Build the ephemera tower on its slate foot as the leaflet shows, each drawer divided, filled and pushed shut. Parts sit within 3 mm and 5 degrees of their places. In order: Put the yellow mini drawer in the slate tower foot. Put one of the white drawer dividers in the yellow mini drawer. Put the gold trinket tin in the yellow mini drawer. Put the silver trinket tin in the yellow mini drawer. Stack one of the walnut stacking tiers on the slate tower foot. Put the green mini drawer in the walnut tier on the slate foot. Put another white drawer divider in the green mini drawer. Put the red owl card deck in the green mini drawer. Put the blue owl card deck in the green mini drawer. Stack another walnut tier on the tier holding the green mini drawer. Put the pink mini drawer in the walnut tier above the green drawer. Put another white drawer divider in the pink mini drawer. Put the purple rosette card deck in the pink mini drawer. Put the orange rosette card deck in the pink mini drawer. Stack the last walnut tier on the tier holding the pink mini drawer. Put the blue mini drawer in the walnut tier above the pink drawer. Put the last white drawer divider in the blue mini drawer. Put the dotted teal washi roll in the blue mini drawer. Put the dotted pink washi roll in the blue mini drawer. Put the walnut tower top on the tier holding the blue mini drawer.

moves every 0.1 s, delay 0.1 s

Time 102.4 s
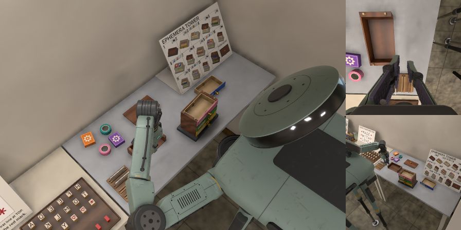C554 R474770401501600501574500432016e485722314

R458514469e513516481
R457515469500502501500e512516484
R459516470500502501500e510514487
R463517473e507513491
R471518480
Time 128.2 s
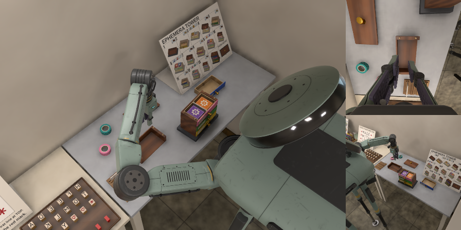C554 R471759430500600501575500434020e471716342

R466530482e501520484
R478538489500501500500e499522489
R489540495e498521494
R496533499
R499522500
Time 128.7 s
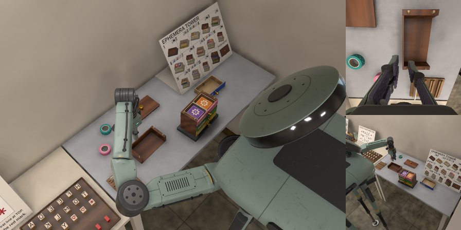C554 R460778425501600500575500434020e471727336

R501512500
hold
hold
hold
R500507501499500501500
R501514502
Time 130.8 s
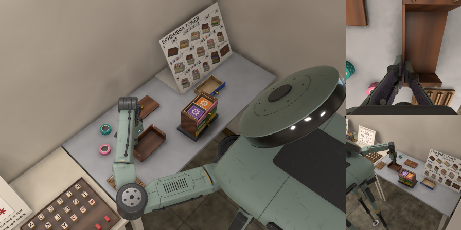C554 R460782426499600500575501434003e470729336

R501445500e503470504
R503444502e504470505
R512449507e502473511
R523454513e501474516
R536468520e500477520
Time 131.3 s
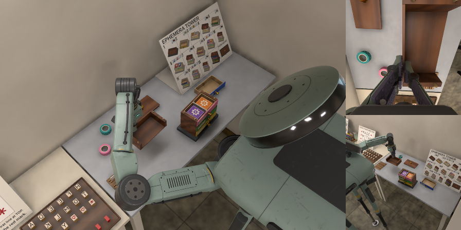C554 R464757427499600500575500434003e472715341

R544483525500499499500e498482524
R548494527e497485527
R550498528500499499500e497486531
R551499529500499500500e498486534
R550499528500499499500e500485536
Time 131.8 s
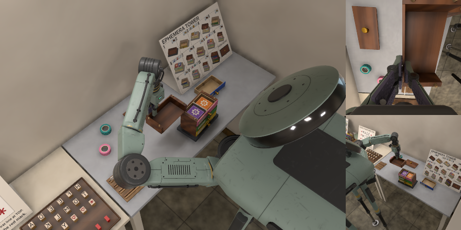C554 R488750440499600499576500435003e471706356

R550499528500499499500e500488539
R548500527500499499500e497501545
R545502526500499499500e497504544
R538505522500499499500e502499537
R526508515
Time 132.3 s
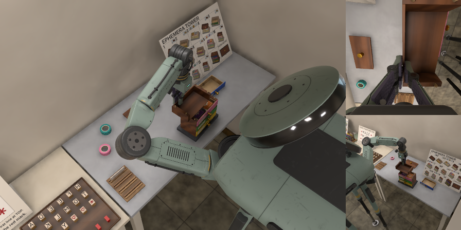C554 R513750454499600498578499437003e472703378

R513511507
R504508502
hold
R500500500
hold
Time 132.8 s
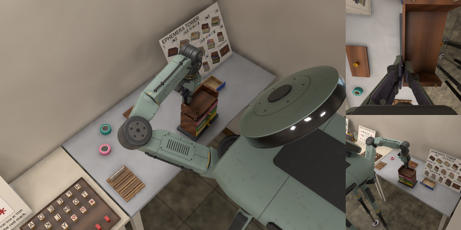C554 R518754457500600499578499437003e472703381

hold
R500501500
R500503500500499500500
R500505500
R500505500
R500505500
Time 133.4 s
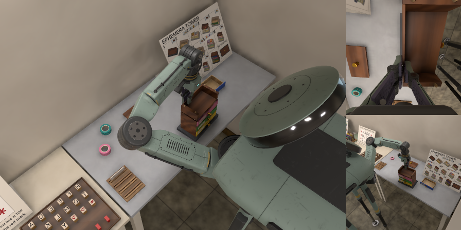C554 R518756457500600499578499438003e472704381

R500505500
hold
R500501500
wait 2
R500501500500500500514
R500501500500500500510
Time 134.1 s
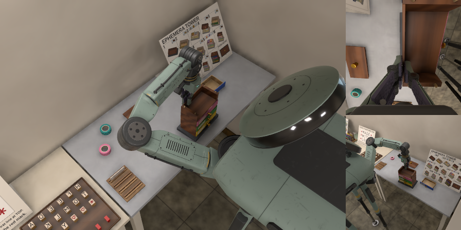C554 R518757457500600499578499438003e471705381

hold
hold
hold
hold
R500495500
R500486500
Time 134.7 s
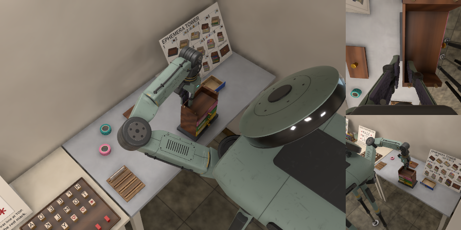C554 R518756457500600499578499438016e471705381

R503478504500500500507
R509473511500501500500e504495517
R518476522e506499533
R526486532500502500500e511497543
R530494538500503500500e517493546
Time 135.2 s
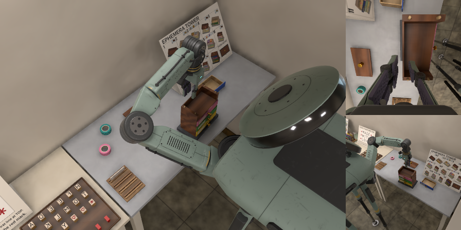C554 R525745465500600499577499436023e475702393

R533499540501503500500e520493546
R533505540501503500500e521498545
R531512539501503500500e521502543
R530520538e520506540
R528527535501502500500e518511537
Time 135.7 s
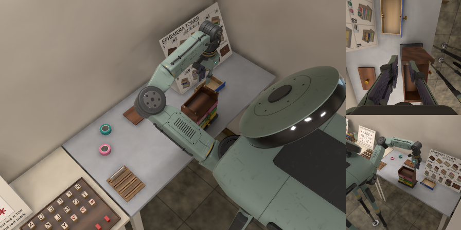C554 R542749485500600499574499433023e486702416

R525532532501502500500e516515533
R523536529501502500500e515517530
R523538528502502500500e516518528
R522539528502502500500e516520527
R520538526501502500500e517520526
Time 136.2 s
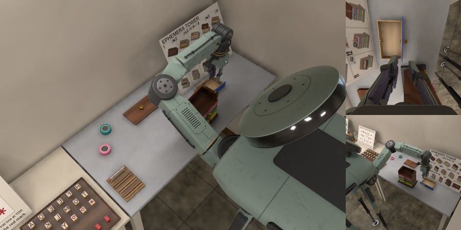C554 R554765499500600499572500430023e496711432

R518537523e516519522
R514533517501501500500e512517516
R507525510
R502516504
R500508501
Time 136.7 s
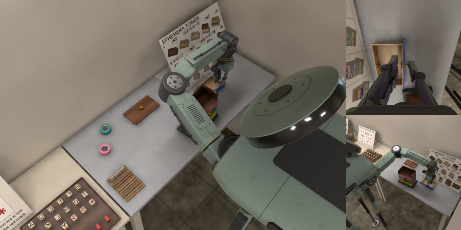C554 R561782508499600500570500429023e502718440

hold
hold
hold
R500506500
R500512500500500499500
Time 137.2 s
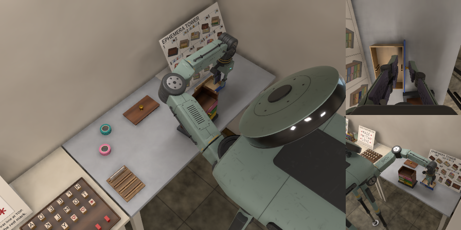C554 R561783508500600500570500429023e501719440

R500517500
R500517500
R501516499e499505501
R501513499500500500477
R500507500
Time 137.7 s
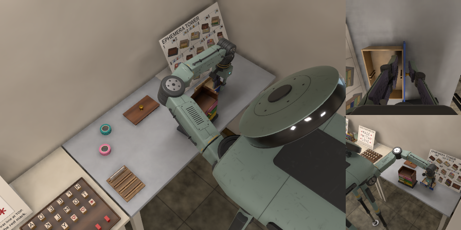C554 R561791508500600500570500429023e501723440

R500503500
hold
R500501500
hold
hold
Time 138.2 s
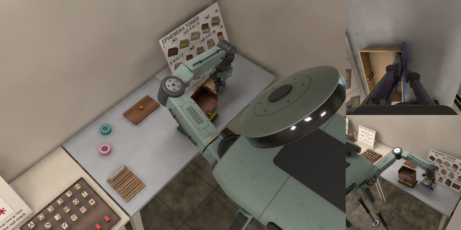C554 R561792508501600500570500429006e501723441

hold
hold
R500490500
R500478500
R500462500e502481496
R500453500e504475496
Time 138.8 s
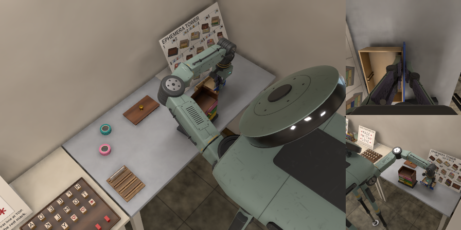C554 R561786508501600500570499429006e501720440

R500446500e506473496
R500444500e507476496
R500445499e508476496
R500446496e509475495
R499450486500499501500e503475489
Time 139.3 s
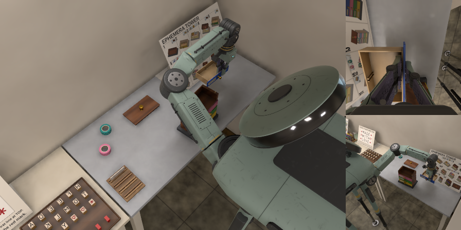C554 R561755507501600500570500429006e504706437

R499457473500498501500e494479484
R498472459499497501500e483493482
R497486450498497501500e477499479
R496495446497497501500
R496497445497497501500
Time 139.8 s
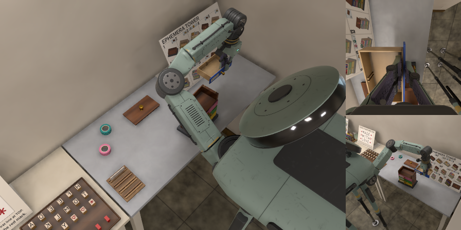C554 R559742486499600500574501432006e495701426

R496499444497497501500e479494471
R496499444497497501500e481493469
R497499444497497501500e483494470
R498500447497497501500e485496472
R497502453498498501500
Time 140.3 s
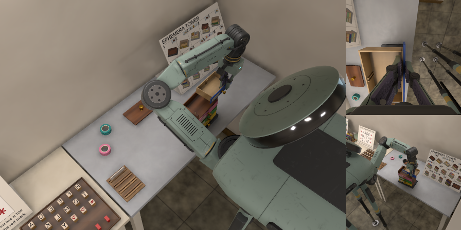C554 R557741460497600497577500436006e485698410

R498504464498498501500
R499510479
R500514492
R500510498
R500504500
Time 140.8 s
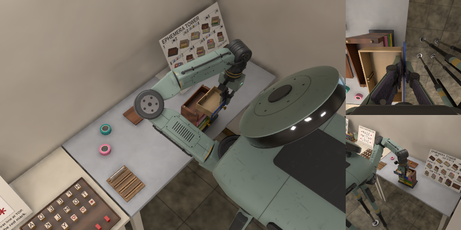C554 R556745447496600495578500438006e482699406

hold
hold
R497503503
R494506505
R492508507
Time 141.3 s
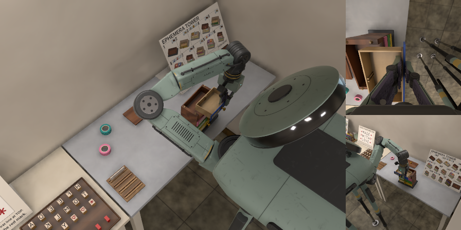C554 R555747448496600495578500438006e481700406

R491507507
R492506508
R493505508
R494505507e499500499
R493506506
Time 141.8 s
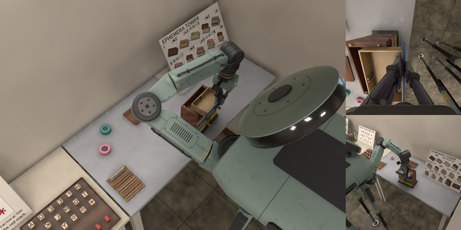C554 R551750452496600495578500438006e480703405

R493509505502500499500
R493511504504500497500
R495512503504500497500
R495512502503500498500
R495509503
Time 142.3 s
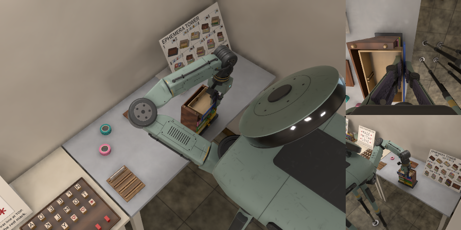C554 R548756454500600500578500438006e476708402

R493504504
R492501506
R493501506
R495500504
R498500501500500500500
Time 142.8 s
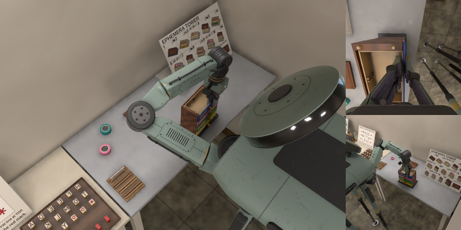C554 R545757457500600500578500438006e475710401

hold
hold
R499500500500500500515
R499500500500500500514
hold
hold
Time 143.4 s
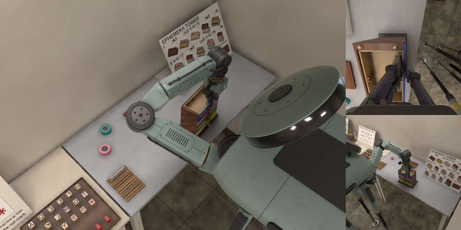C554 R544757457500600500578500438019e474711401

hold
hold
R501495500
R501484500
R494476496500500500496e501489492
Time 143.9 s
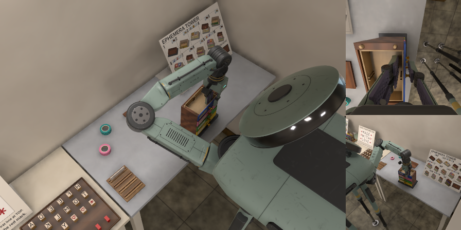C554 R545754457500600500578500438020e475709401

R484472489e497491481
R471476481e490500468
R461486473500501500500e485508456
R455496468500502500500e487504442
R454502468e491504438
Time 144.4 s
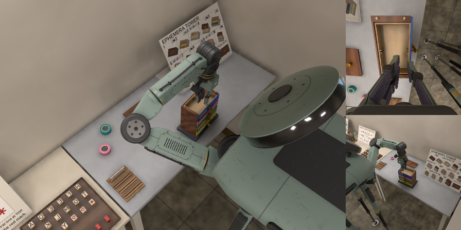C554 R529744446501600501577500437016e470709382

R454506468499501500500e497502436
R454510468499502500500e502501435
R454514468e506504438
R456517468499501501500e509506443
R457519469499501501500e511508448
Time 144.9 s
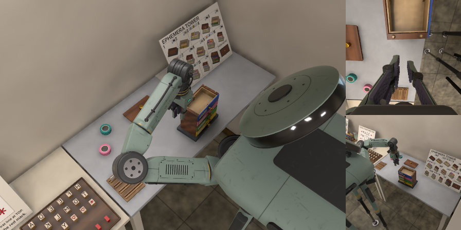C554 R502751428501600500576499435016e470712349

R457520470500502501500e515506450
R455520470e517506453
R457520470500501501500e516510460
R457520470499501501500e519503464
R457520470e517505468
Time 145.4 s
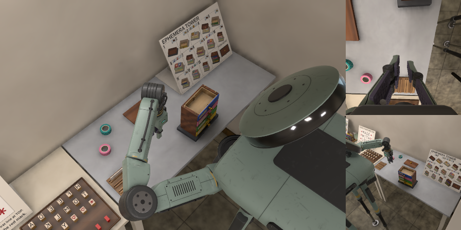C554 R479762413501600500574500433016e478716325

R456519470500501501500e514513473
R455520470500502501500e511520476
R456520470e509520481
R457520470500501501500e509518484
R459521471500501501500e507516487
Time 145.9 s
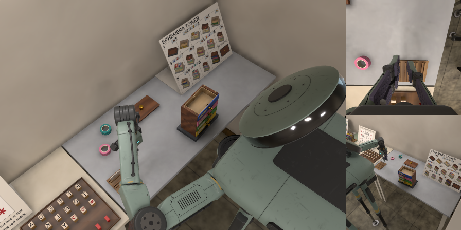C554 R456772397501600500572500431016e484725313

R461523473e505516490
R470522480500501501500e503514494
R482521489e501512497
R493515497
hold
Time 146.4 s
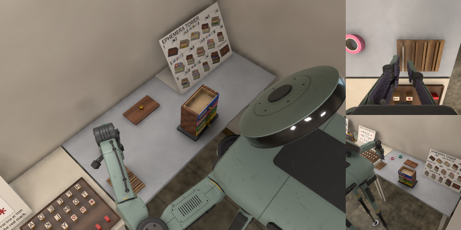C554 R445782390500600501571500430016e486732310

R500501500
hold
hold
R500508500499500500500
R500516500499501499500
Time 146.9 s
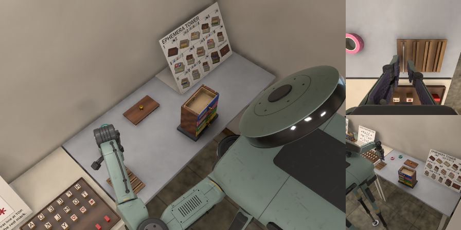C554 R445783390500600500571500430016e486733310

R500520501
R500517501500500500484
R500510500
hold
R500501500
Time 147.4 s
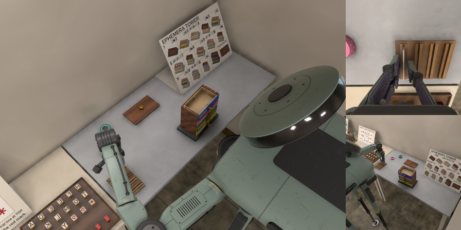C554 R445790390500600499571499430016e486737310

hold
hold
hold
hold
hold
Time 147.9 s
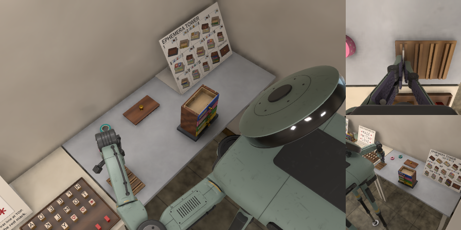C554 R445791390500600499571500430002e486737310

R501490500e500492500
R502479502500501500500e500486501
R510468508500505500500e498482504
R519465515500510500500e496482507
R529467523499514501500e493482511
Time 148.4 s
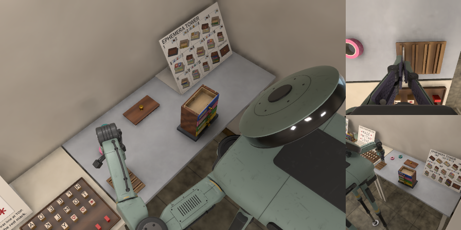C554 R451777394499600499564500423002e485730311

R535472527499517501500e491484514
R537476530499518500500e490483516
R538477531499519500500e493469518
R539478531500519500500e494468521
R539478530500519501500e491476523
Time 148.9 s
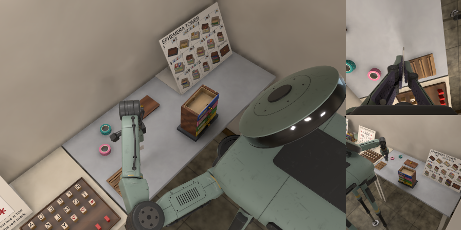C554 R469766408497600498538499408002e481717320

R539477531500519501500e488483527
R538477531500519500500e487484531
R539477532500519500500e488484533
R539478531500519501500e489484536
R539478531500519501500e489486540
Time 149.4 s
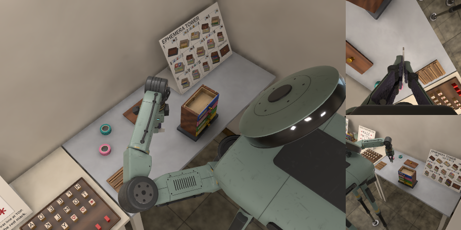C554 R489754424494600499505500400002e476708337

R539477531500519501500e487491544
R539479531501519500500e490491546
R539481532501519501500e495487547
R540484533501520501500e499485548
R541489533501520501500e501486549
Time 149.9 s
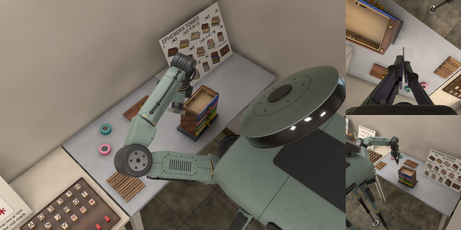C554 R513742442492600503466500406002e473701361

R541494533501520501500e503489550
R542499533501520501500e503498555
R537505530501518500500
R531510525501515500500
R518513515501509500500
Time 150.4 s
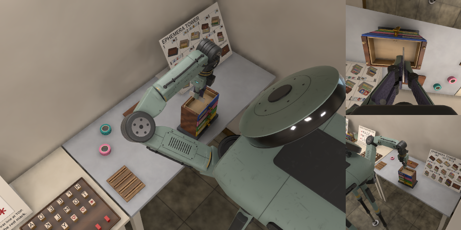C554 R532744456491599506439499421002e475699387

R507513505501504500500
R500509501
hold
hold
hold
hold
